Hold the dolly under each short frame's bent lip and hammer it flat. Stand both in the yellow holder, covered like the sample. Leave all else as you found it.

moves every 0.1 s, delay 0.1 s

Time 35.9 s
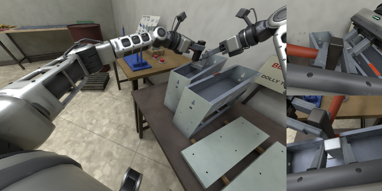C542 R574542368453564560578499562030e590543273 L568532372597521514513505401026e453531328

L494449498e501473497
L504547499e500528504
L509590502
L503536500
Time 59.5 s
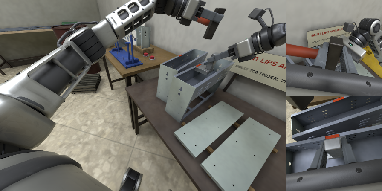C542 R574542356454564561579500561030e596553267 L567507358597523489487506401026e458522327

hold
hold
R502498496 L491504499502501502500
R504499494 L480511500504501505500
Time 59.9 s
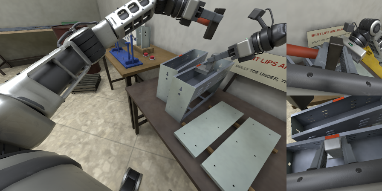C542 R574543355454564561579500561030e596553266 L566507358597523488487506401026e458522327

R505499493 L469518502507501508500
R504498493 L461523502509502512500
R503495495 L456527501510503515500
R501490498 L453528500511503516500e467494497
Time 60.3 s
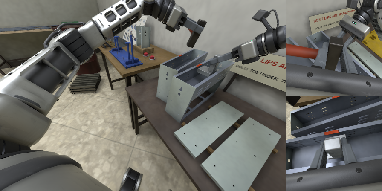C542 R576543353454564561579500561030e598555264 L552517359591539490483514403026e448522328

R499481499 L452530500512504518500e469492495
R498475498 L452530499513505520500e475492495
R494471495 L453531499512505522500e478493494
R488471490500502500500 L455532499512505522500e481493494
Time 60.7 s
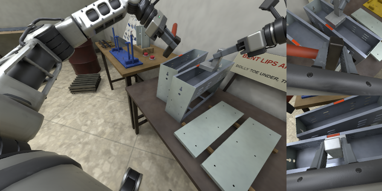C542 R576536352454564561579500561030e598551266 L531530360576565494471525407026e434520326

R479476483500503500500 L460536500511505522500e486494495
R471483478501504501500 L465540501510505522500
R464490473501505501500 L471545503509505521500
R460494470501505500500 L475549504508505521500
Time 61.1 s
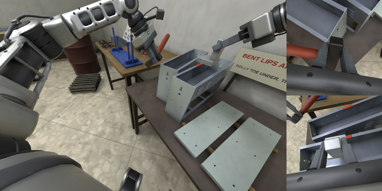C542 R566527345457564563583500556030e597549267 L515548360550587501456526414026e428518324

R458497469501504500500 L477550505507505521500
R458501469501504501500e498507499 L478549505506506520500
R458505469500503501500e501502498 L478549504506506520500
R459508470500502501500e497503501 L478548504506506520500
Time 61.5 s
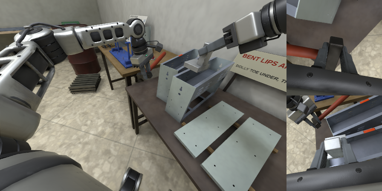C542 R547527331461564567586499551030e596553267 L505571362521598506442518421026e429521325

R459509470500502500500e499499502 L479547504505505519500
R458510470500502500500e498494504 L481546504504504517500
R459510470e498489505 L485542503503503513500
R459511470501502501500e494488508 L490537502502503509500
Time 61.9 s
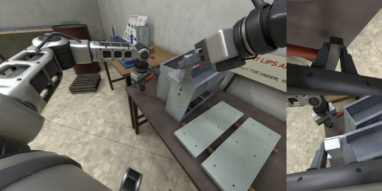C542 R529533318463564567588500548030e595552268 L496592364494599512433505426026e434526326

R463513474e491487509 L495529501
R469516480501502500500e489491509 L499521500501500501500
R480523491500503500500e493504504 L500513500
R490531501500504501500e497516497 L500507500501500500524
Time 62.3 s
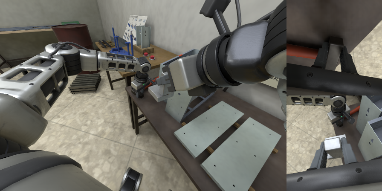C542 R514540309466564569589499545030e591548272 L494605365489599513431502427026e437531327

R501539511500504501500 L500504499
R508544519500504500500 L500504499
R511545523500505500500
R511545523500505500500
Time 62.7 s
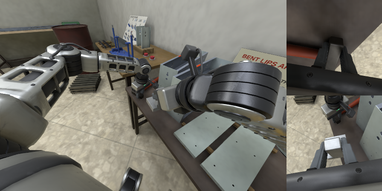C542 R514559315470564571592500539030e592558268 L494605365488598514431502427026e438532328

R511544520500504500500
R510543517500504500500
R507539513
R505535508501502499500e503513488
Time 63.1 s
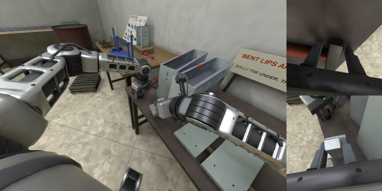C542 R518579323474564572594500533030e595569260 L494606365489598514431502427050e438532328

R504528504
R502521501500500500500
R501512500
R500507500500500500524
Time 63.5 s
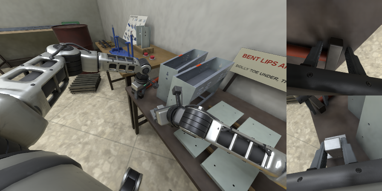C542 R519590324475564572595500533030e595574255 L494605365489598514431502427050e438532328

R500502501
hold
hold
hold
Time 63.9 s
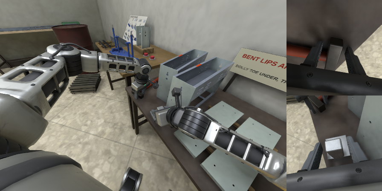C542 R519591325475564573595500532054e595575254 L494605365489598514431503427050e438532328

hold
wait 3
R501501500
hold
hold
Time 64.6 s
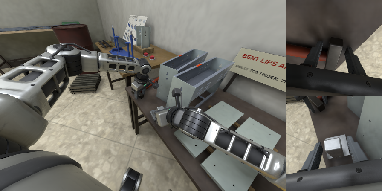C542 R519592325475564573595500532054e595575254 L494605365489598514431503427050e438532328

hold
R501496496 L502495498
R503491490 L504487498500500499500
R506484485 L501477499501502499500e496487499
R506479482 L493473499501503500500e489483497
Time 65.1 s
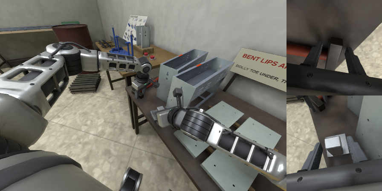C542 R520590323475564573595500533054e596574253 L495603365490598514431503427050e437531328

R505472484498501499500 L482471502501505501500
R503465488497502499500 L472471505501508501500
R499458493497502499500 L463471508501510501500
R497454498496502499500 L458472509501512502500
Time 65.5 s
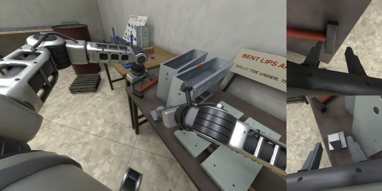C542 R522578316477566572595500531054e598569256 L488591366490598517426504433050e429525325

R496451501495503499500 L456473510502512502500
R497451502495503498540e485460530 L456473511502512502500
R499453503495504498540e493448524 L456473511502512502500
R503457506495507499540e499439516 L456473510502512502500
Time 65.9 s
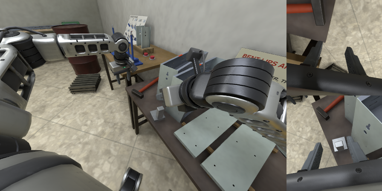C542 R521557316480571568596500528063e592556269 L469578370491597521415504448050e414522318

R512465511495512500517e506445506 L456473510503512502500
R522475516496516500500e507452498 L457473510503512502500e486499490
R534486522496521499500e511457492 L457473511502512502500e480498482
R542493526495525500500e509467491 L456473511503513501500
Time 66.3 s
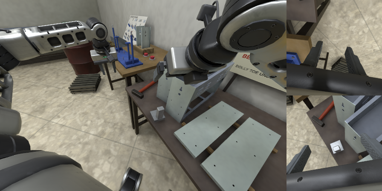C542 R526541320493576565599500511110e593532272 L450566374493596526407503465050e402521310

R545496527495528501500e505475493 L456473510503513501500
R546498528496529501500e500479496 L457474510502512502500
R546498528496528501500e497485499 L460474510503511502500
R545499527496527502500e494483500 L463476509503510501500
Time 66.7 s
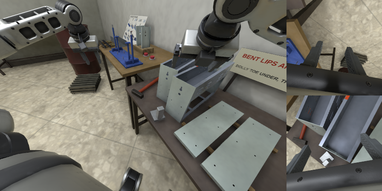C542 R545539332517580557595501470110e596519269 L431554379497595531401502483050e395521303

R543502528494526503500e490486503 L470482507502509501500
R540503528493525505500 L478487505501506501500
R535507527492521507500 L489493503501503501500
R530509525491517508500
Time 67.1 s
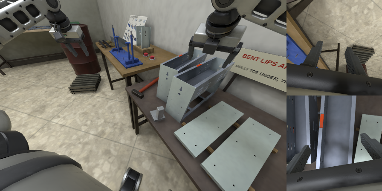C542 R564539344532586539576501435110e591514271 L417546382500594534400502496050e393521301

R523509521492512508500
R516508516494508507500
R508505509497504504500
R502502503
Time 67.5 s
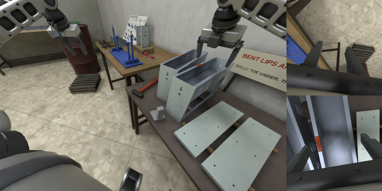C542 R575543353528594521561500421110e581514276 L417545382500594535400501497050e393521301

L500500500
hold
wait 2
L500501501
L501501501
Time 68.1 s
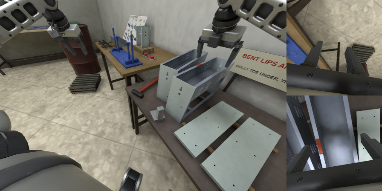C542 R575543354527594521560500420110e580514277 L417545382500594534400501497050e393521301

hold
hold
hold
R500508500500501500500
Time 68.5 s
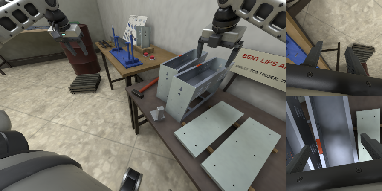C542 R575543354527594521560500420110e580515277 L417546383500594534400501497050e393521301

R500516500
R500522500
R499524500
R500523500
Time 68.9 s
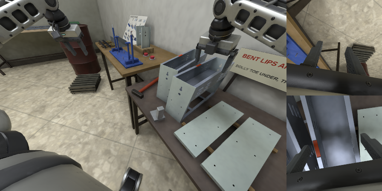C542 R575551354528594520560500420110e582518277 L417546383500594534400501497050e393521301

R500520500
R500516500
R500513500
R500507500
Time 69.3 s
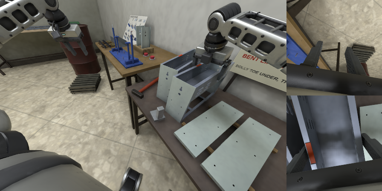C542 R575559354528594520559500420110e584523277 L417546383500594534400501497050e393521301

hold
hold
R500499500499500500460
R500500500499500500460
R500500500500500500460
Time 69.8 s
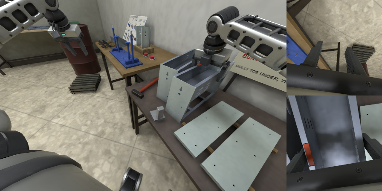C542 R575560354528594520559500420099e584524277 L417546383500594534400501497050e393521301

R500500499500500500490
R500500500500500500490
R500500500500500500490
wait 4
R500492500e499492499 L499499500500500500540
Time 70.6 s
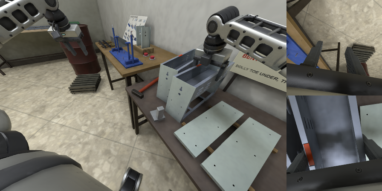C542 R575560354528594520559500420100e584524277 L417546383500594534400501497050e393521301

R501483500 L498497500499500500540
R502468499 L498495499499500501540
R502457497501498499500 L499496499500500501521
R506457495501494499500 L499498499
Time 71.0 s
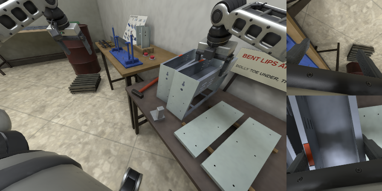C542 R576552353527594519560499420100e583520277 L416544382499594534400500497110e394520301

R511464491501491500500
R517478486501488500500
R521489482500484500500
R523499479500482500500e537505476 L500500500
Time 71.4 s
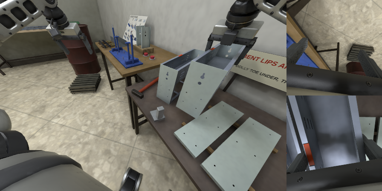C542 R581540349524594525573500431100e588514273 L416544382499594534400500497110e394520301

R523503476500481500500e538507472
R520506473500482500500
R516505473500483500500
R512505477499487500500
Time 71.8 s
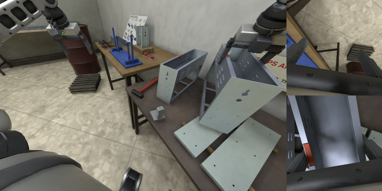C542 R591542338516594531590500455100e605518261 L416544382499594534400500497110e394520301

R508503482499491500500
R503501490500495500500
hold
R499496500
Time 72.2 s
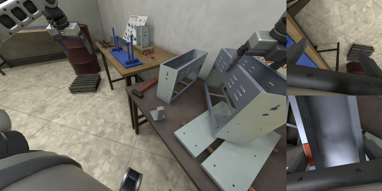C542 R594545332511594532595500467100e612522253 L416544382499594534400500497110e393520301

hold
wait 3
R499496499 L499499499
hold
hold
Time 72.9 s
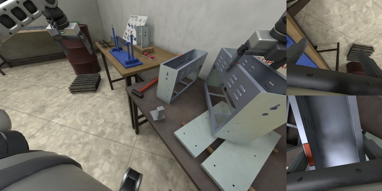C542 R594544332512594532594500467100e612522253 L416544382499594534400500497110e394520301

hold
hold
B500500494
B500500484
B500500473
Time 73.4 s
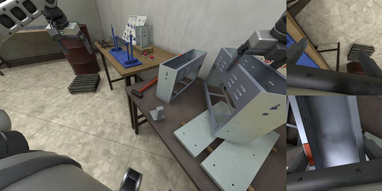C542 R594544332512594532594500467100e612522254 L416544382499594534400500497110e393520300

R501497499 L501500500 B500500463
L501500500 B500500453
R501497499500501500500 L501500500 B500500444
B500500437
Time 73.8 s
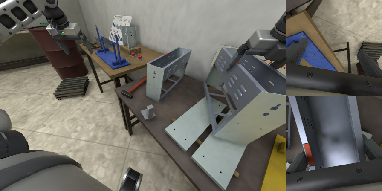C542 R594544332512594532594500467100e611522255 L416544382499594534400500497110e392520299

B500500431
L500499500500501500500 B500500427
R500497498 L501499500 B500500424
B500500422
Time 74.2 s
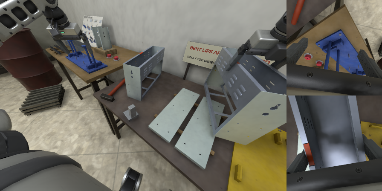C542 R594544332512594532594500466100e611522256 L416544383499594533400500498110e391520298

B500500422
B500500424
B500500427
B500500432
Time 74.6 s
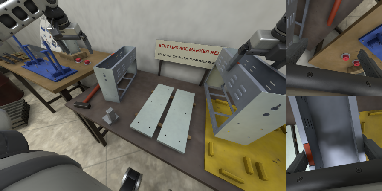C542 R594544332512594532594500466100e611522256 L417544383499594533400500498110e392520299

R499497500 L499500499 B500500439
B500500447
B500500456
B500500465
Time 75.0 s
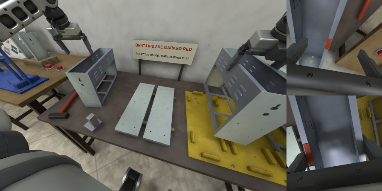C542 R594544332512594532594500466100e611522255 L416544382499594533400500498110e392520300

R498497500 L498500499 B500500475
B500500487
R498497500500499500500 L498500499
hold
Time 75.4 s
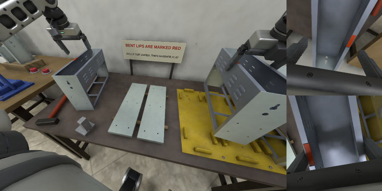C542 R594544332512594532594500466100e612522253 L416544382499594533400500498110e393520301

R499497500
hold
hold
R505500494500498500500 L502506501
R512502489500496500500 L504514502
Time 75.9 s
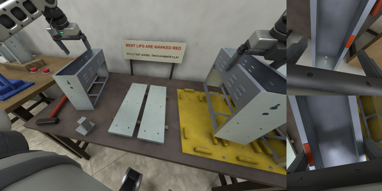C542 R594544332511594532594500467100e612522253 L416544382499594534400500498110e393520301

R517505485501494500500 L505519502501500500500
R518505483501494500500 L504522502
R517505484500495500500 L502522501
R514503487499496500500 L500520500
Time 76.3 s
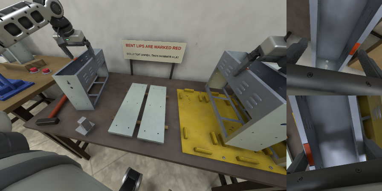C542 R600547327508594534597500475100e617525246 L418552383499594534400500498110e393523301

R507500493500497500500 L499516499
R502498497 L499512499
L500507500
hold
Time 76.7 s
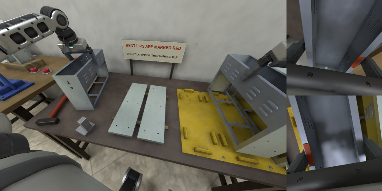C542 R604549323507594534598500480100e619527242 L418559383499594534400500498110e391525300

hold
L499499500500500500460
L499499500500500500460
L500499500500500500460
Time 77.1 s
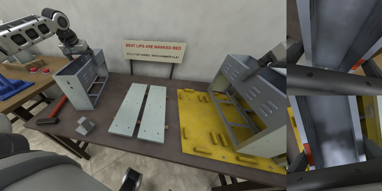C542 R604549323507594533598500480100e619527242 L418560383499594534400500497099e391525300

L500499499500500500490
L500499499500500500490
L500499499500500500490
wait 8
R500499499 L500493499
R499501499 L502487499
R499506499 L508481497
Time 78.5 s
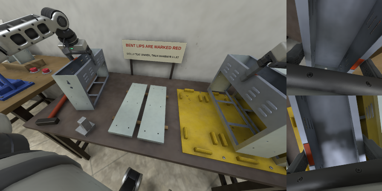C542 R604550323507594533598500480100e620527241 L418559383499594534400500497100e391525299

R500509499 L515480494
R500512499 L520481490
R500512499 L524485488
R500511499 L524491489
